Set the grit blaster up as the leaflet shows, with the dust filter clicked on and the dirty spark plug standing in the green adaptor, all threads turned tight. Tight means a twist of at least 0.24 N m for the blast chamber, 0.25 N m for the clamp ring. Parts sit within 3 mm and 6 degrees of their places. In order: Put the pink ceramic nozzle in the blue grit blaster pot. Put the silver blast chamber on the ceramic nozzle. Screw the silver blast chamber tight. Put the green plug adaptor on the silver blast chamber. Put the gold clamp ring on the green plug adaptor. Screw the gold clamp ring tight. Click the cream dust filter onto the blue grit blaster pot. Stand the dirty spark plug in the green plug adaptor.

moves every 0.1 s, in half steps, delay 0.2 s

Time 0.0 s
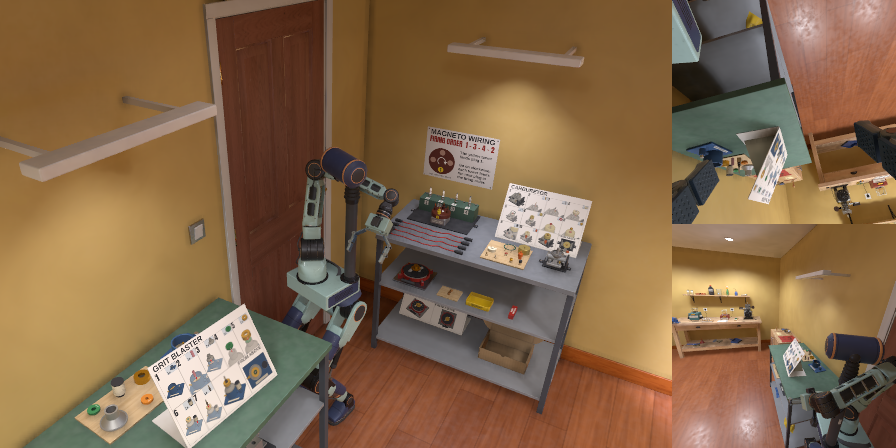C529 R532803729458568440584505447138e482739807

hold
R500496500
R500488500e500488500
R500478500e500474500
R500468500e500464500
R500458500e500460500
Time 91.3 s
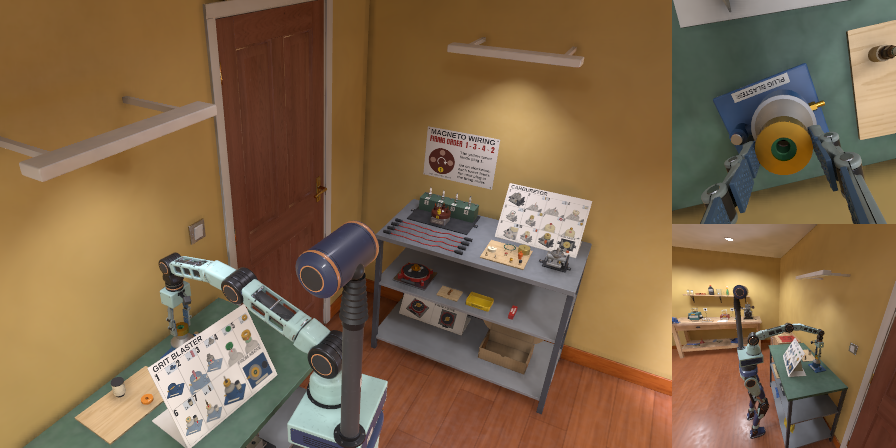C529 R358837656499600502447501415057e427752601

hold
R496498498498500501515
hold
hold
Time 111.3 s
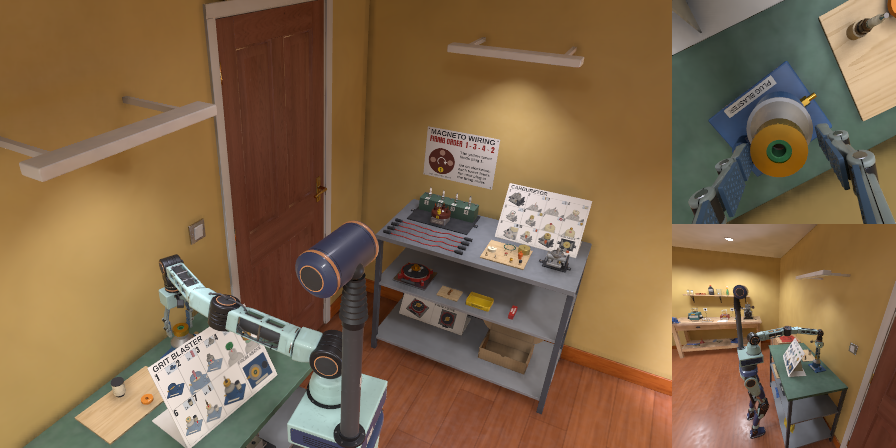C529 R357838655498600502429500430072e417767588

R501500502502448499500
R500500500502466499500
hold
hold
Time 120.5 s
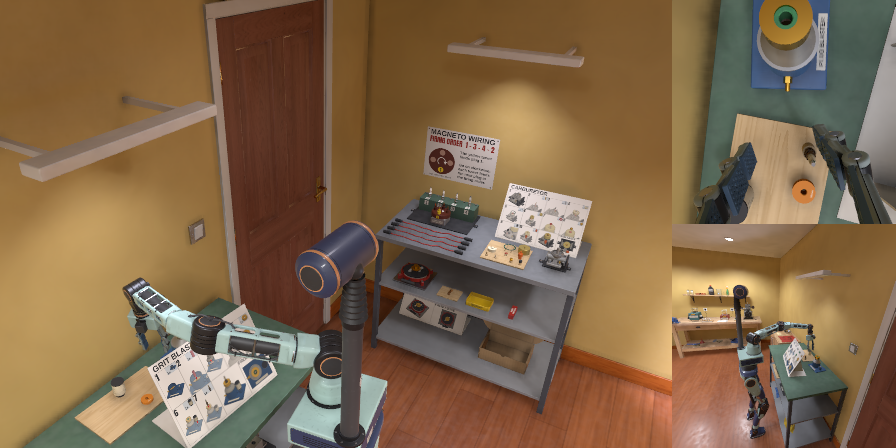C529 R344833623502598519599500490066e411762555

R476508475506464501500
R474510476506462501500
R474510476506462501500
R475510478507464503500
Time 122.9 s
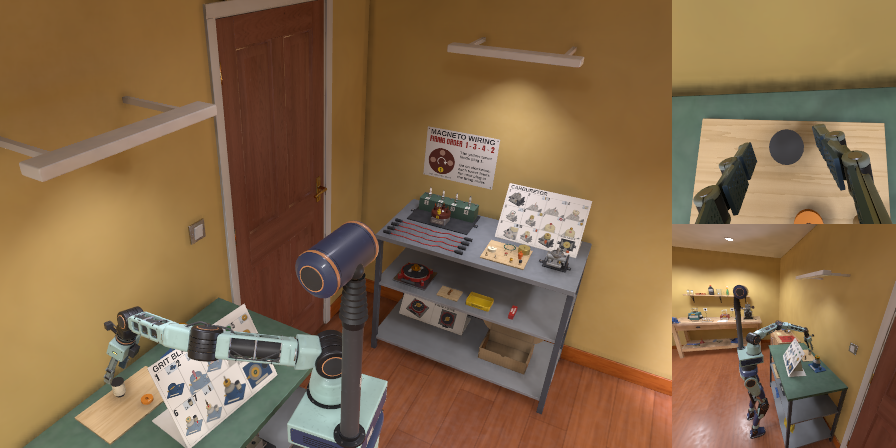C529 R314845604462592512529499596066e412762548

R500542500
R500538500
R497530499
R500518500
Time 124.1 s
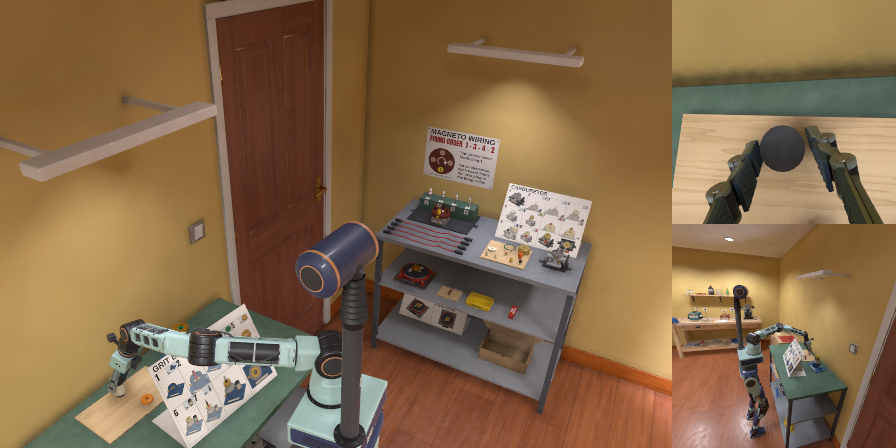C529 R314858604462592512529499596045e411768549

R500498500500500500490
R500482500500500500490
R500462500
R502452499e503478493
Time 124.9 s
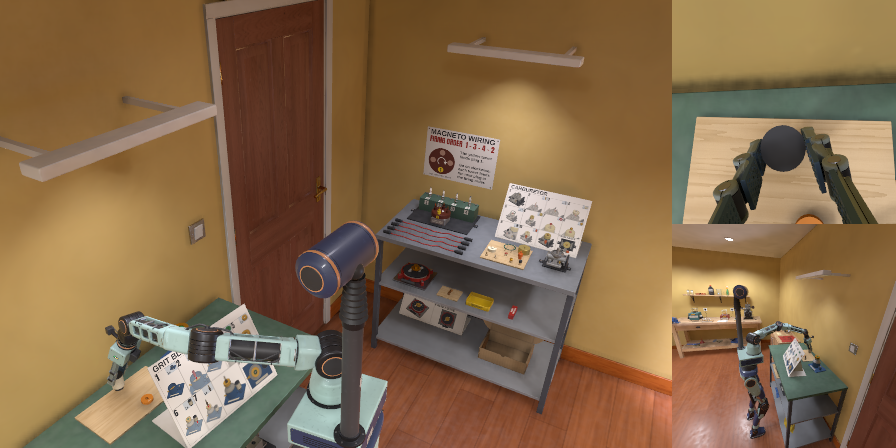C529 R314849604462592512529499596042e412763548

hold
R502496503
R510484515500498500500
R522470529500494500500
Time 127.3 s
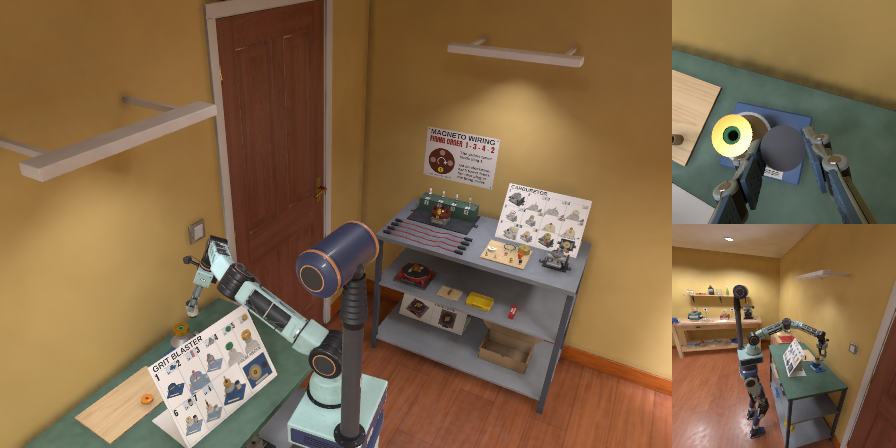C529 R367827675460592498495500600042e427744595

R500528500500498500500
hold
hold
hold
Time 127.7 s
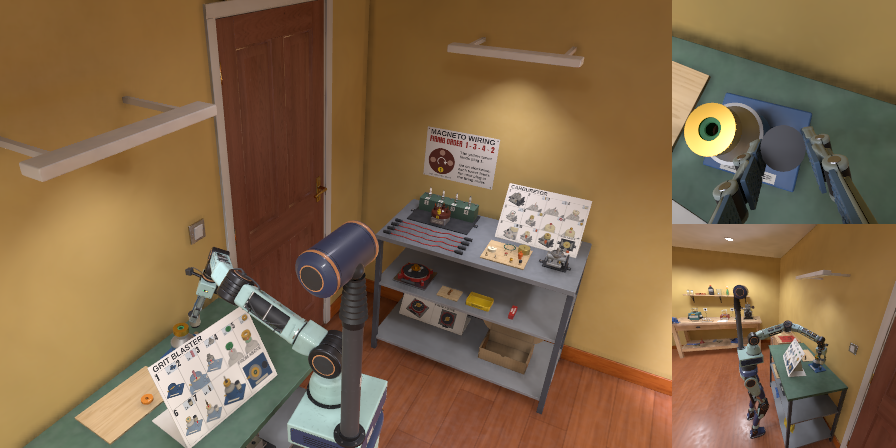C529 R367838675460592497493500600042e426750597

R502514496
R502528492
R500534493
R501530497
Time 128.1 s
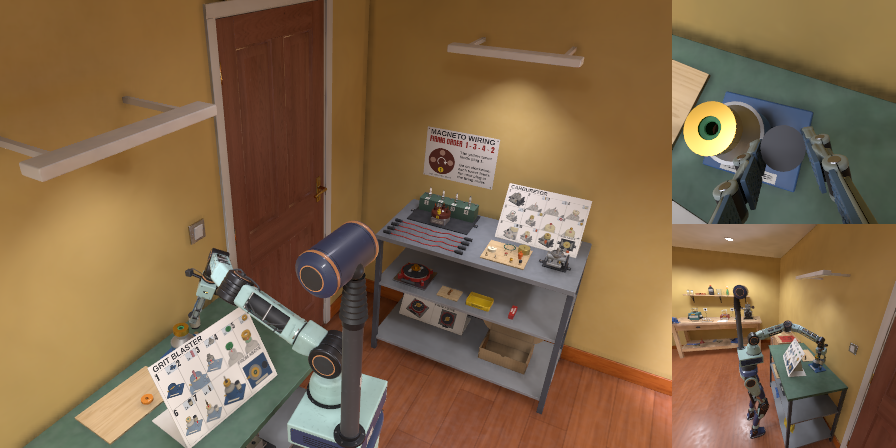C529 R367839674460592497493500600042e425750597

R501526502
R501522502
R500522500e494516499
R502522499
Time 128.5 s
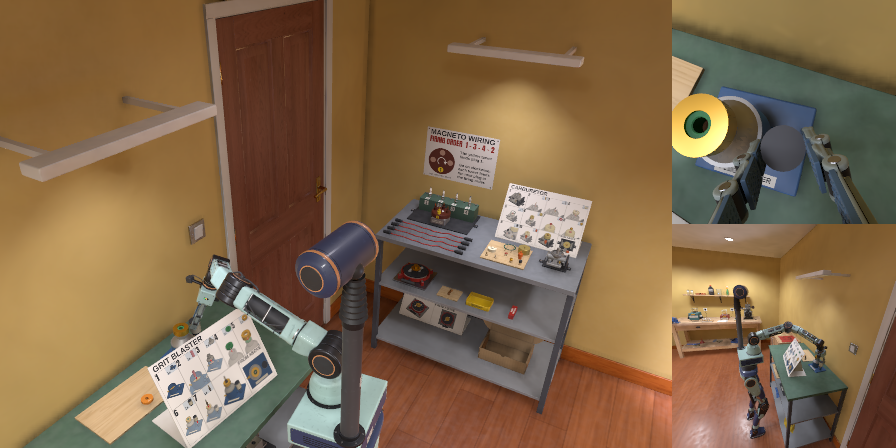C529 R367846674460592497493500600042e425752597

R499520498
R500524500
R500526500
hold
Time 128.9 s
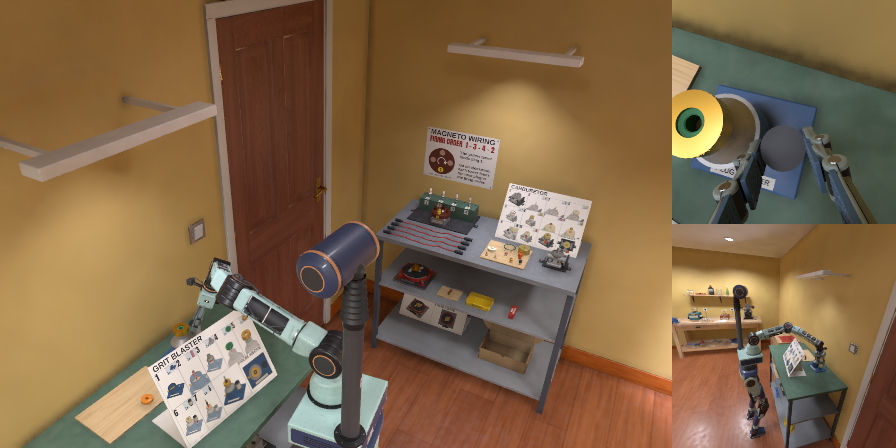C529 R367848674460591498493499600042e424755598

R502516499
R502506499
R502498499
R502492499
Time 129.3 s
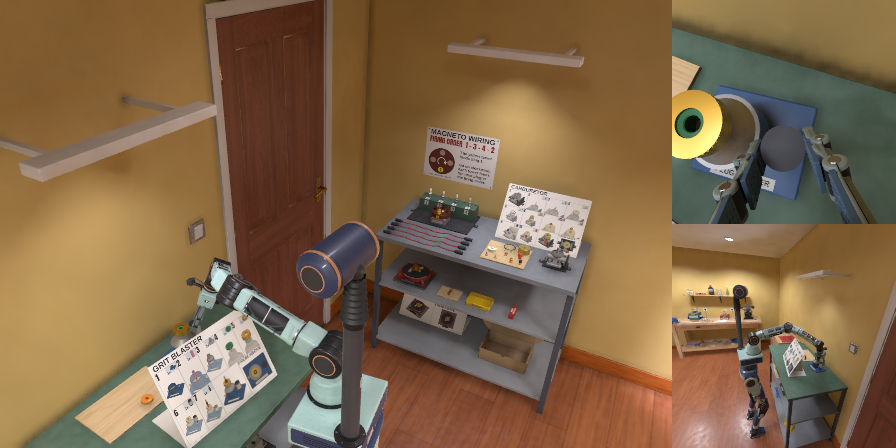C529 R367848674459591497493499600042e424755598

hold
R502490499
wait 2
R502490499500500500512
hold
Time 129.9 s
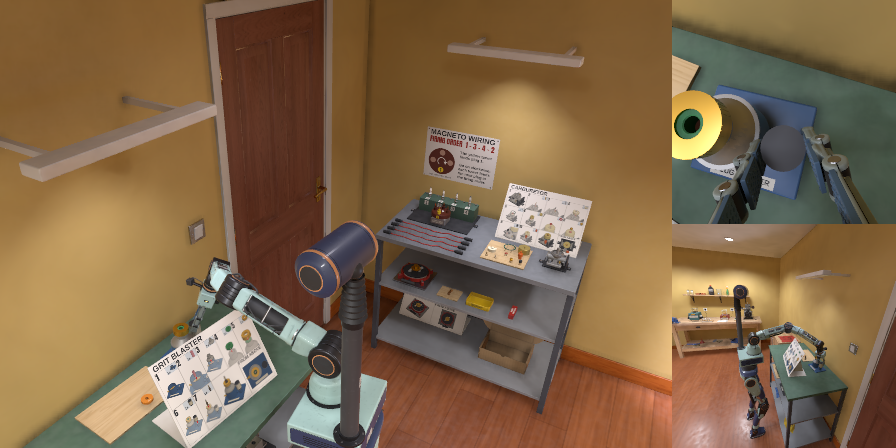C529 R367848674460592497493500600042e424754598

hold
hold
R500490500
R500470500
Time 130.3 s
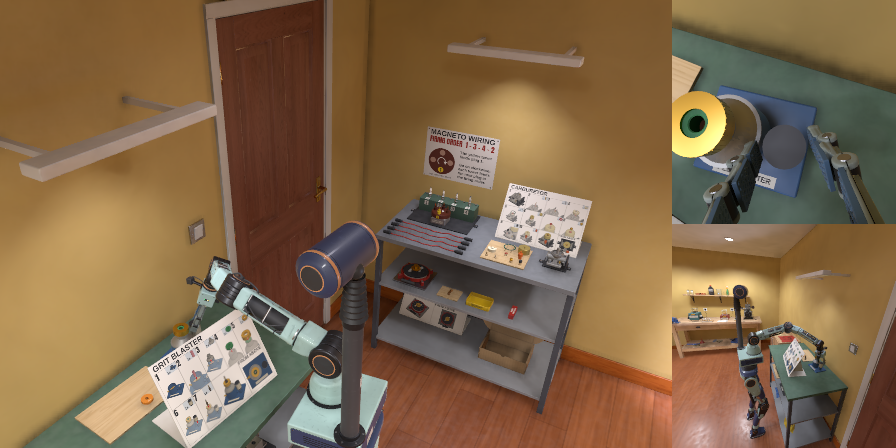C529 R367847674460592497493500600054e424753597

R500444500500498500500
R499420498e507466488
R497410485501492497500e507462481
R490416461501484497500e504460473
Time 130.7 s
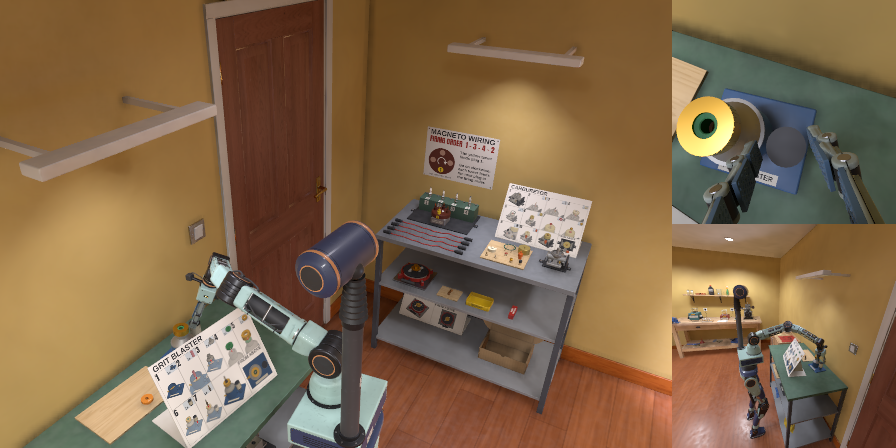C529 R367840674460592497492500600054e425750597

R482438437501482497500
R475466418501480497500
R472490405499478498482
R470506402499480498500e487482441
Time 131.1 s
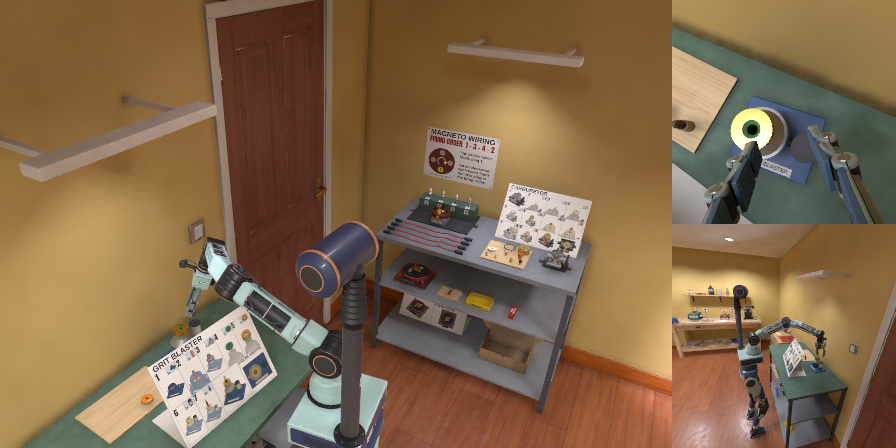C529 R365823666462592494483499599054e426741590

R471514404499480496500e486492440
R471522404499480496500e487496446
R472528405501478497500e490498449
R474534409501478497500e489502452
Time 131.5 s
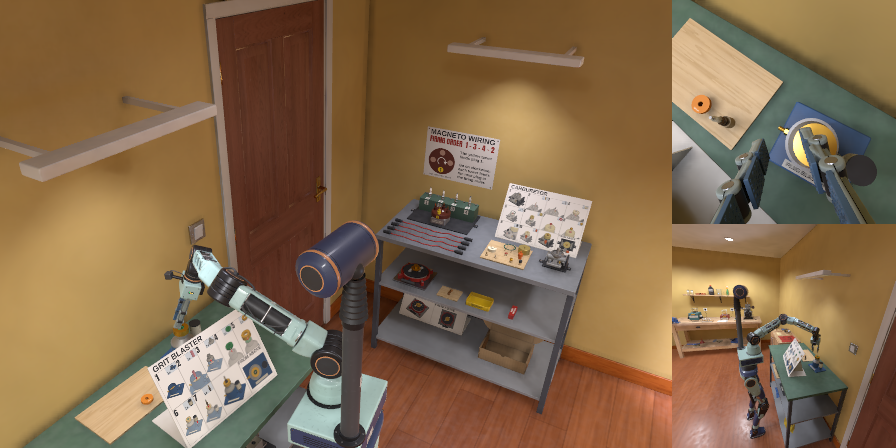C529 R359823645465593489468499595036e423736577

R475542413501480497500e488508457
R476550422501482497500e487514463
R481546436499484498500e488518472
R486538451499488498500
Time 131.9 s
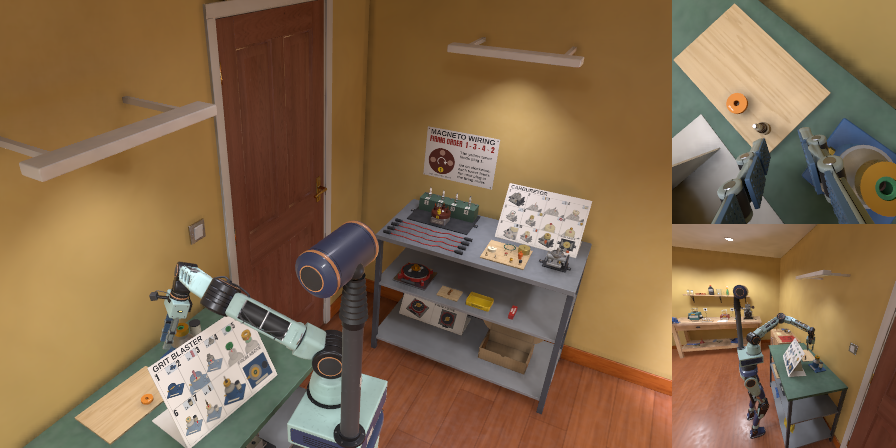C529 R353830624469594484453499588036e421736566

R493526471500492500500
R497510488
hold
hold
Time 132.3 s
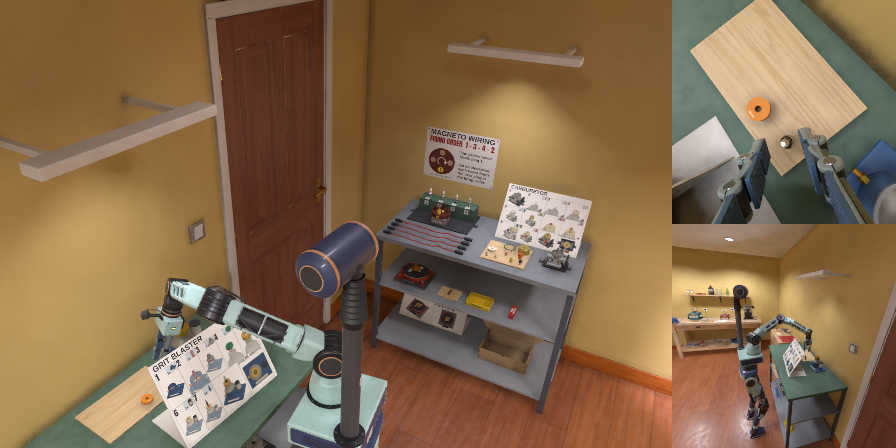C529 R350839613471594481445500583036e419739561

R499514498
R501530497
R501538497
R499538498
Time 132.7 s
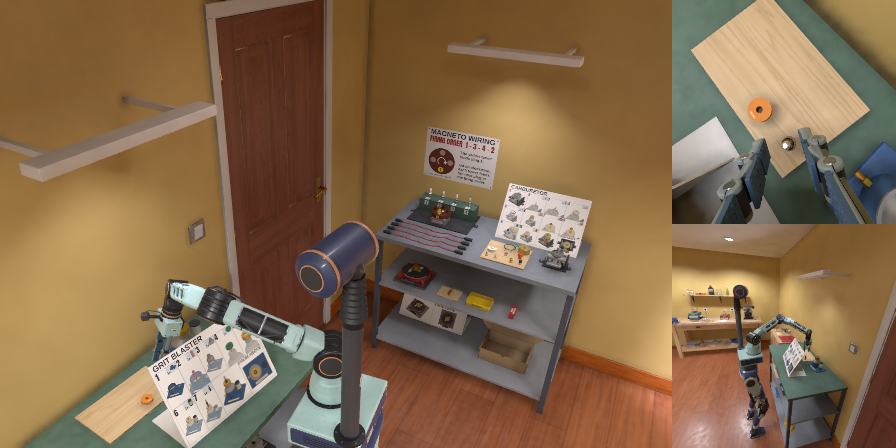C529 R350840613471594481444500583036e418740561

R499536498
R500536500
R501532502
R500524500e493518497
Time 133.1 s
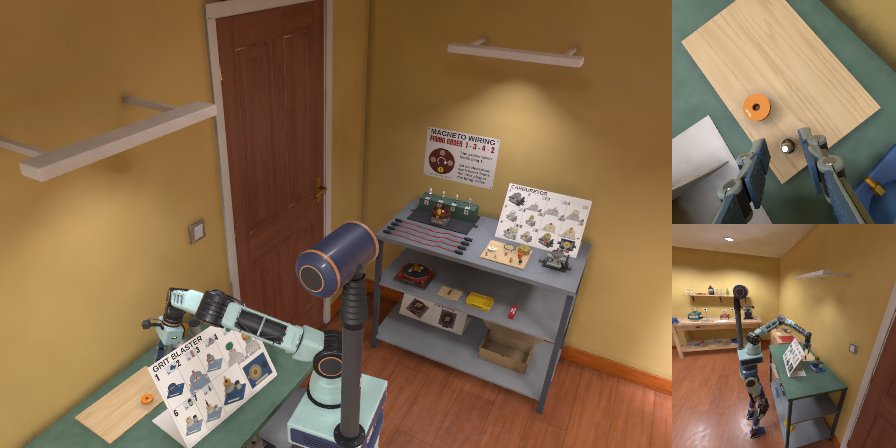C529 R350848612471594481444500583036e417744562

R500514500e495512496
hold
hold
R500500500500500500464
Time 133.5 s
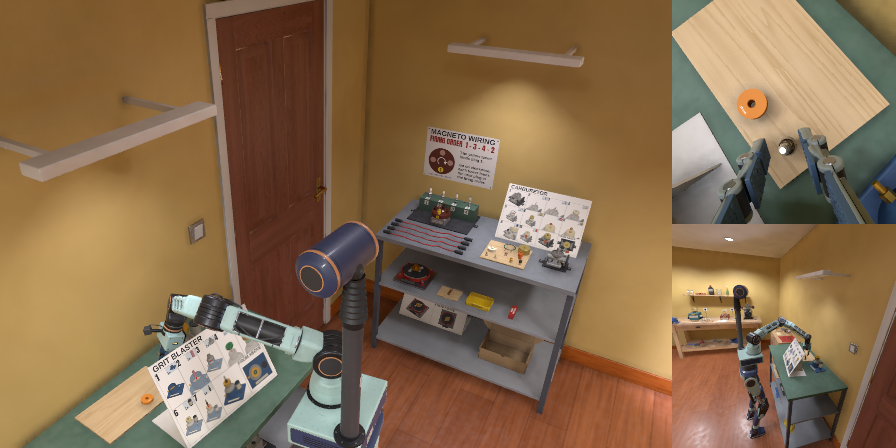C529 R350854612471594481444500583036e416747562

hold
hold
hold
hold
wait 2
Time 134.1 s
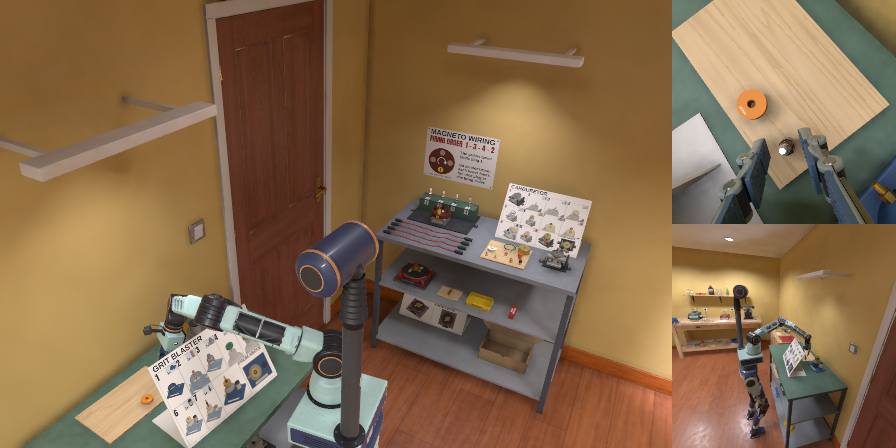C529 R350854612471594481444500583033e416747562

hold
hold
hold
R500498500
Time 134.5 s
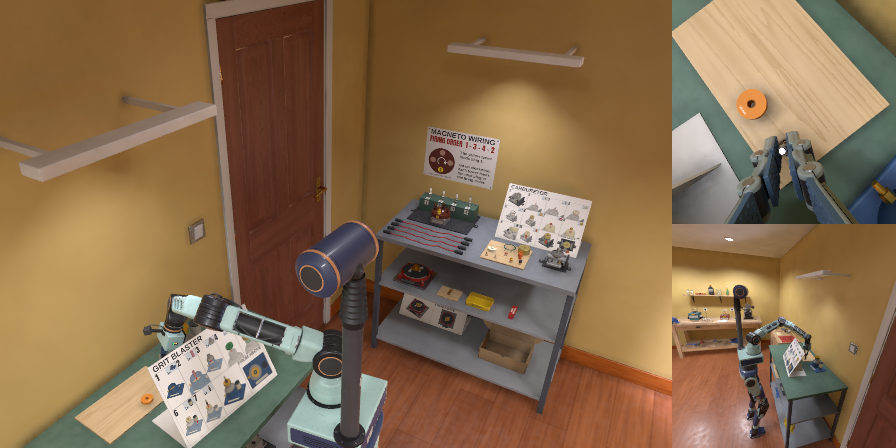C529 R350854612471594481444500583009e416747562

R500486500
R500472500
R500458500
R502454499
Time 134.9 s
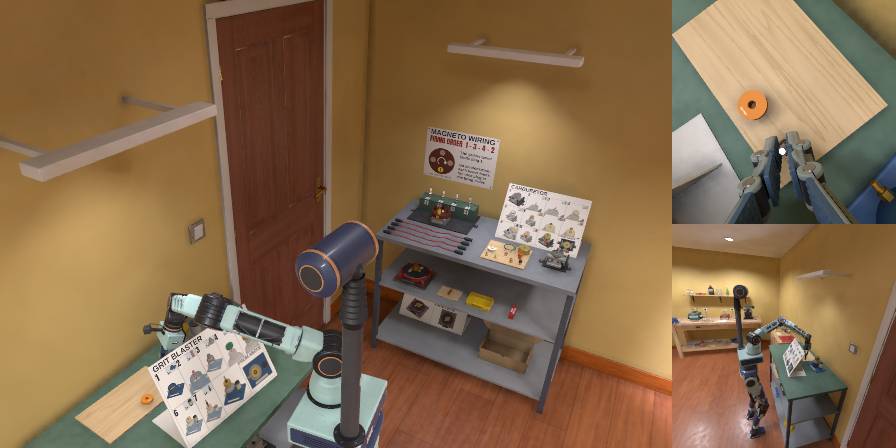C529 R350852613471594481444500583009e416746562

R500458500
R500470500
R499482498
hold
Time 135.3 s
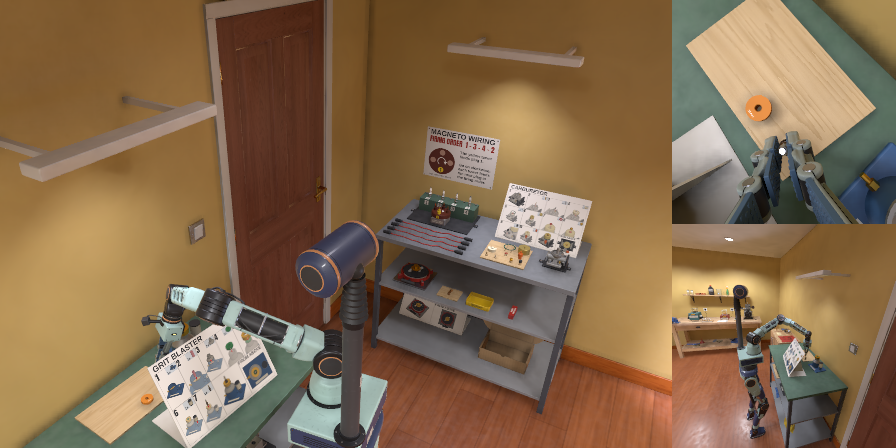C529 R350843613471594481445500583009e418741561

R500500500
hold
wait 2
R502490506500508500500e500500493
R503480515500516500500
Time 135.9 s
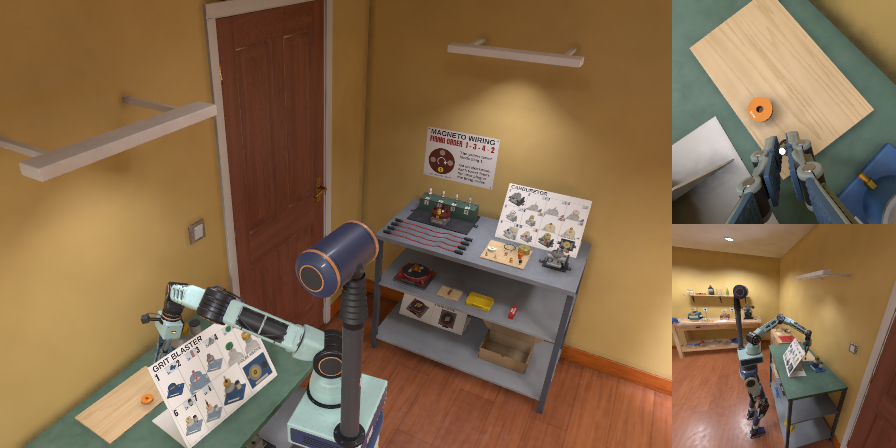C529 R350841612471594481444500583009e418740561

R504468524500524500500
R507462532500532500500
R509460535500534500500
R507460536500534500500
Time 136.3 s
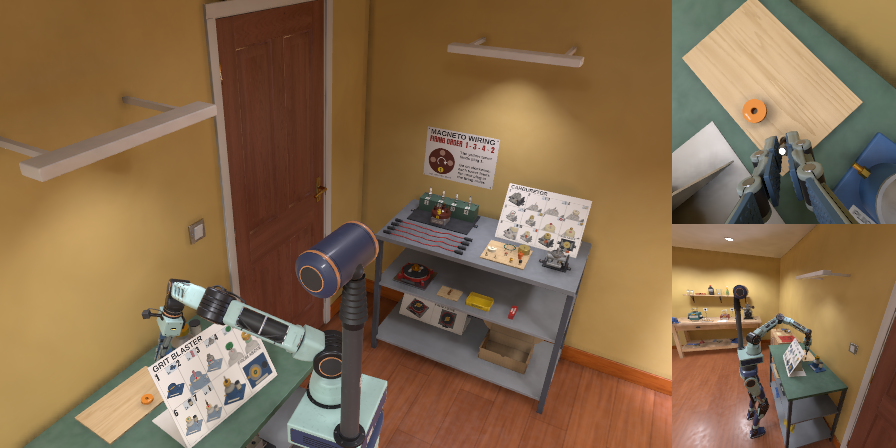C529 R350837615469594485454500589009e419738560

R507460539500534500500
R507464539500534500500e505492489
R508464540500536500500e502496492
R509466542500536500500e502496496
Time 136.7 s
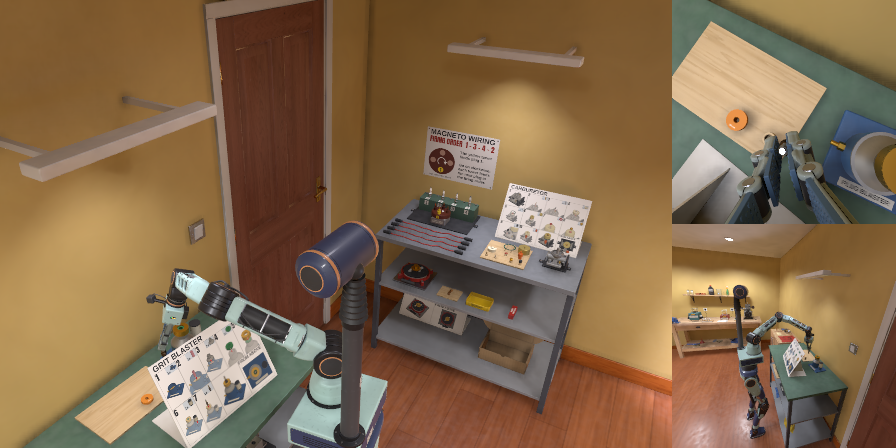C529 R352828624466594493479500598009e422734559

R509468545500536500500e502496499
R509470545500534500500
R510472547500534500500
R511474548501536502500
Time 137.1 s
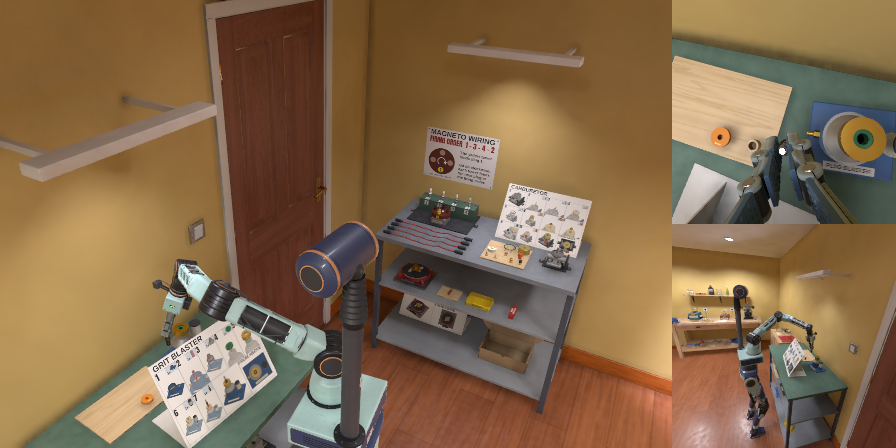C529 R354821633465594503507500600009e422733558

R509480549501536502500
R510484551502536499500e491520508
R512492553502534499500e489524512
R511498548500532500500e491520516
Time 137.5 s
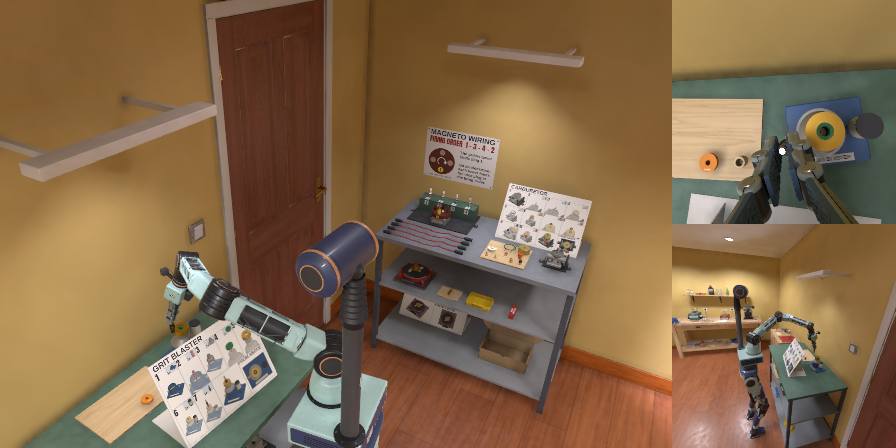C529 R356815643467594512533499594009e422733559

R510500539501526502500e492516513
R507504529501518502500
R502502513
R499500503500502500500
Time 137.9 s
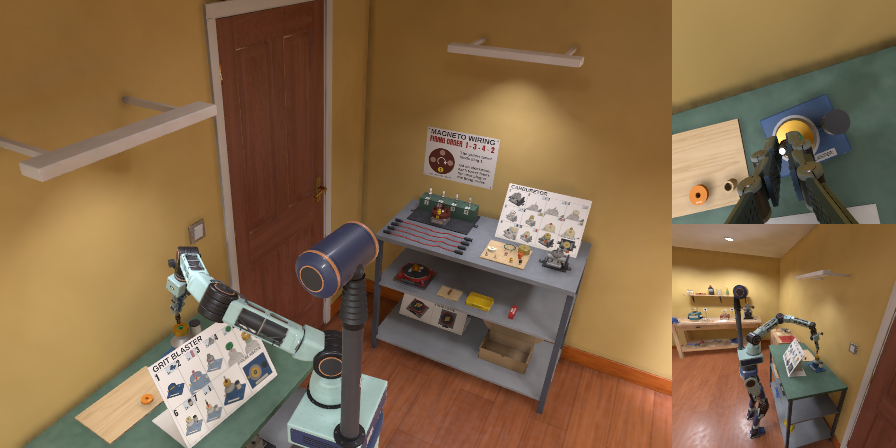C529 R359814654471594520555499583009e420738563

hold
hold
R500514500
R500528500
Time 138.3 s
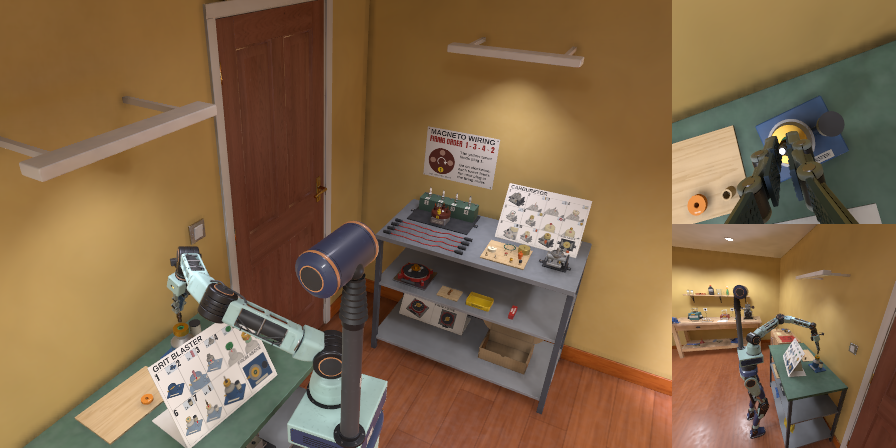C529 R359815656472593521558499581009e419739563

R500532500
R499526498
R502522499
R500520500
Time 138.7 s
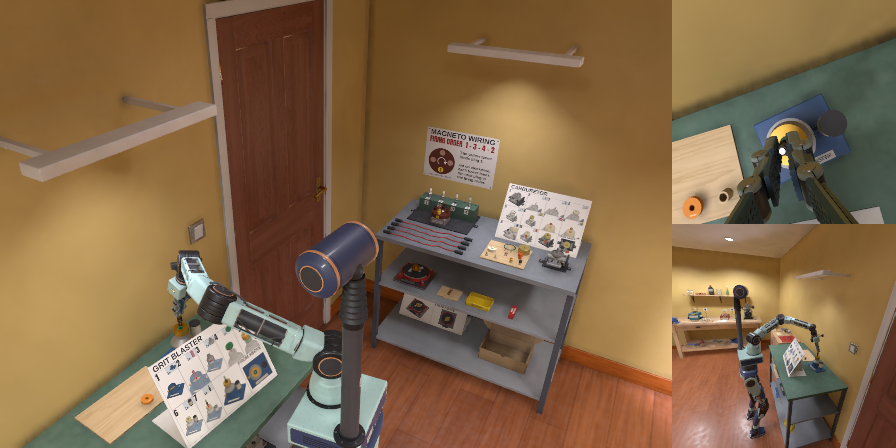C529 R359819656472593521558499582009e419740564

R500520500
R500520500
R502520499e493514497
R500516500
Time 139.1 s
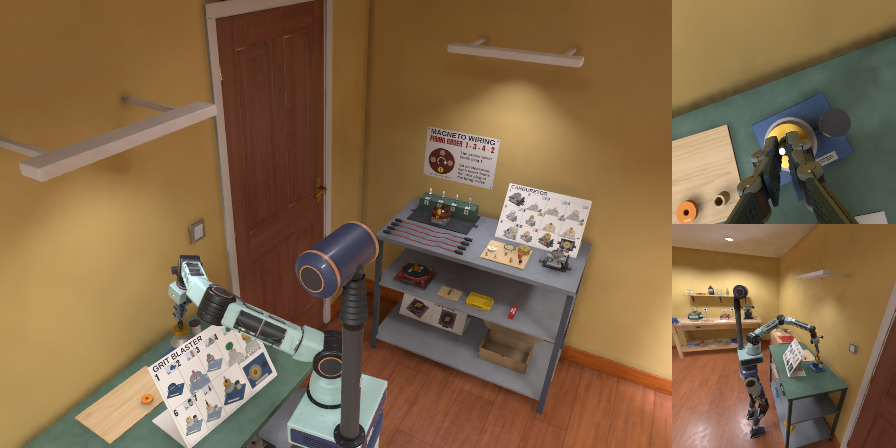C529 R359824656472593521558499581009e418742564

R500510500
hold
hold
R500500500500500500527
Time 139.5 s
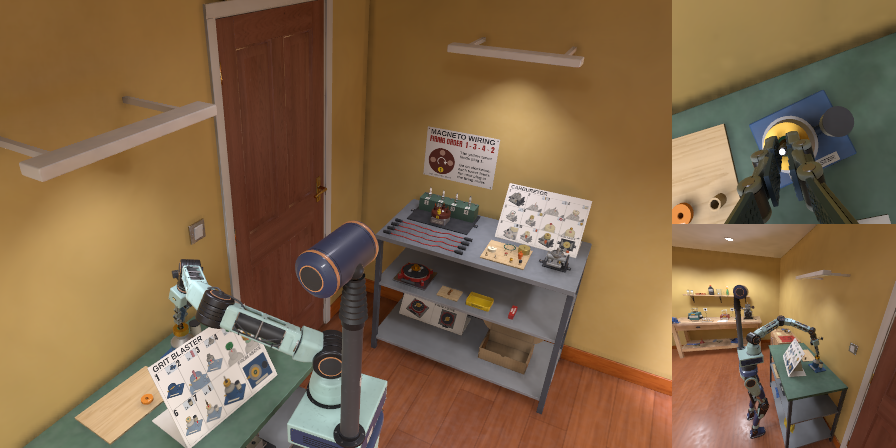C529 R359827656472593521558499582009e417744563

hold
hold
hold
hold
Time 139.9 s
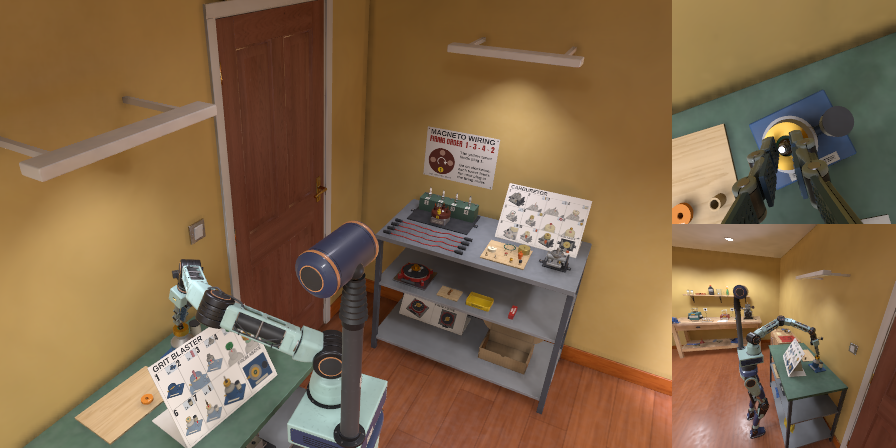C529 R359828656472593521558499582022e417744564

hold
R502496499
R503482498
R507462493
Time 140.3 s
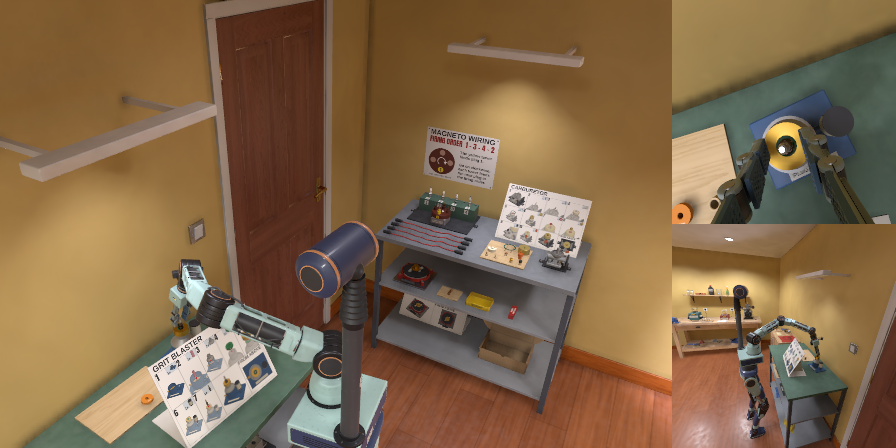C529 R359827656472593521558499582036e417744564

R519444485
R535434476
R551442465e523452453
R563456455
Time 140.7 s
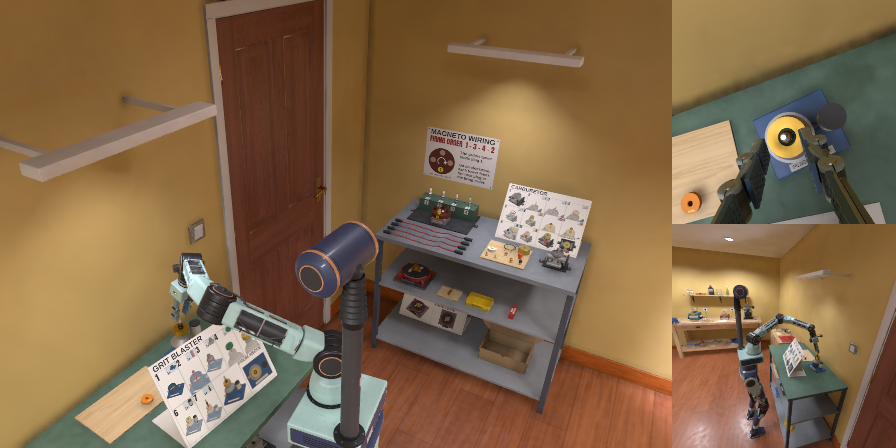C529 R362818653471593522558499582036e419739561

R566470451
R563474455
R548482467
R530490480e511488478
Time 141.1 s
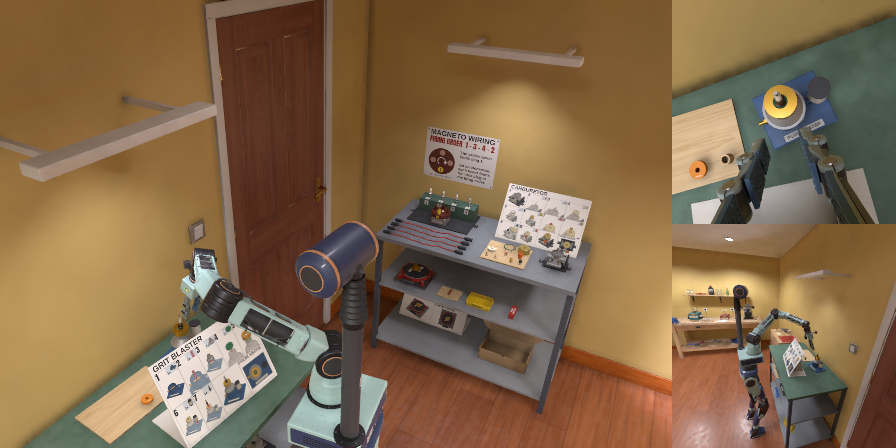C529 R376809643471593522558499582036e426727549

R513496491e502500489
hold
hold
hold
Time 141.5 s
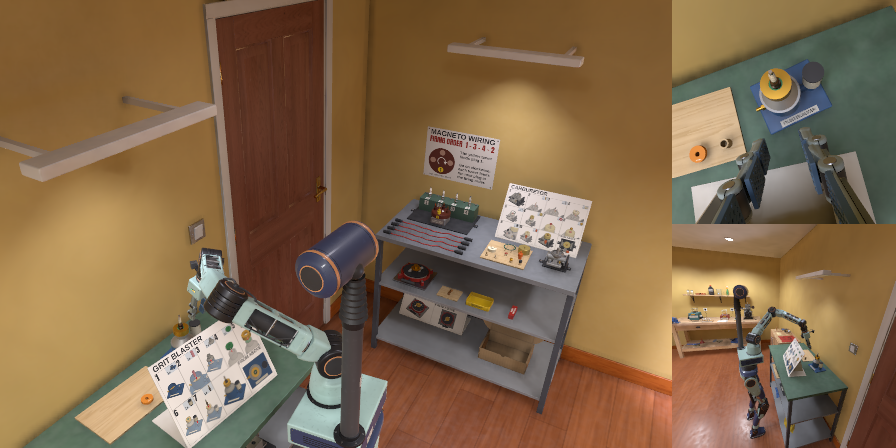C529 R381806639471593522558499582036e430722544

hold
hold
hold
hold
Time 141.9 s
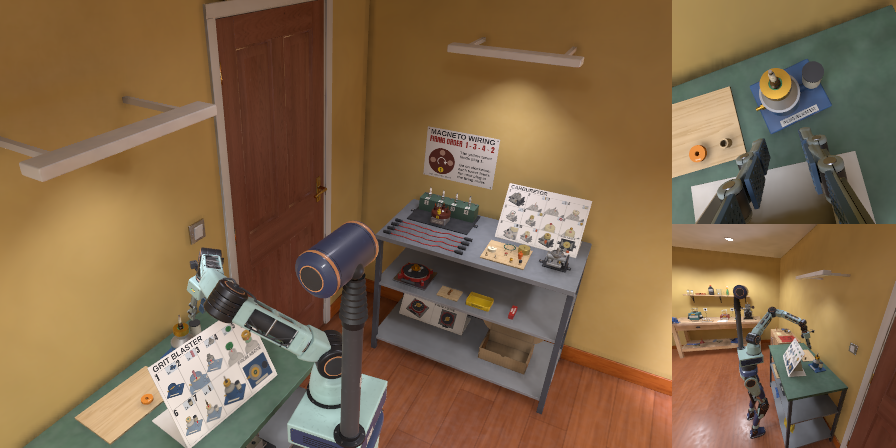C529 R381806640471593521558499582036e430722544

hold
hold
hold
hold
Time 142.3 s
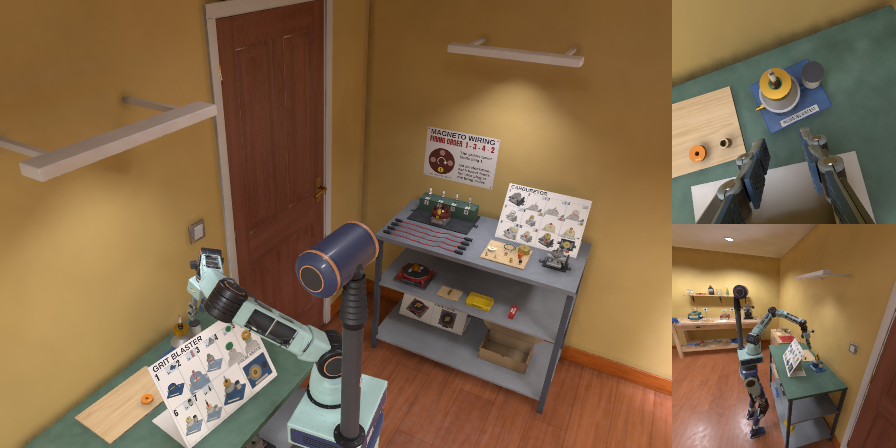C529 R381806640472593521558499582036e430722544

done
